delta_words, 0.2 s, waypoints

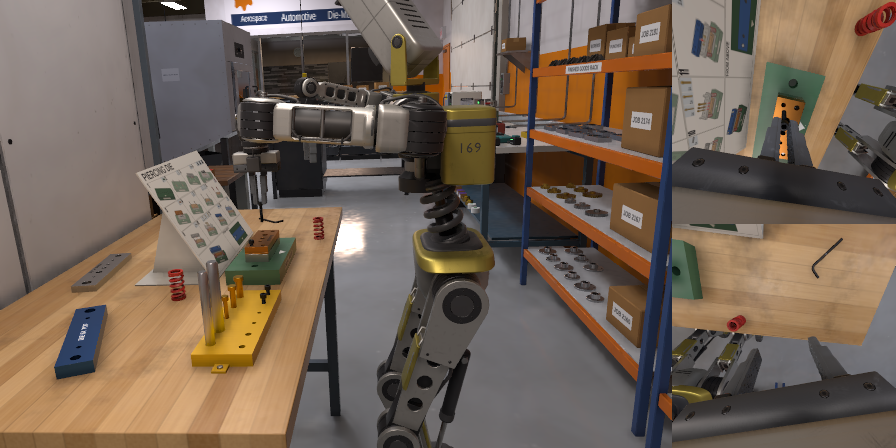R -88 200 1590, 0 100 0, -27 -1 96, 66. L -206 263 1287, 0 100 -1, 100 0 -7, 11. Base. Camera 1283, -1 25 97, 100 4 0

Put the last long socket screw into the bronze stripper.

R right 0 L left 1 down 15 away 3 tipaway 0 close 10 B500500500
